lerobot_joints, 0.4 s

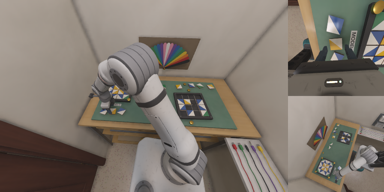R joints -60 33 104 0 42 -40, 322 460 61, 0 0 -100, 98 18 0, 58. Torso joints 467. Base. Camera -2 162 672, 61 10 -78, 16 -99 0
{"j1.pos": -60.5, "j2.pos": 33.2, "j3.pos": 104.2, "j4.pos": -0.3, "j5.pos": 42.5, "j6.pos": -39.6, "grip.pos": 53, "t1.pos": 467.2, "forward.pos": 0.0, "left.pos": 0.0, "turn_left.pos": 0.0}

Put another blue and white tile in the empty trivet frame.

{"j1.pos": -60.4, "j2.pos": 35.7, "j3.pos": 104.9, "j4.pos": -0.3, "j5.pos": 39.3, "j6.pos": -39.0, "grip.pos": 53, "t1.pos": 467.2, "forward.pos": 0.0, "left.pos": 0.0, "turn_left.pos": 0.0}
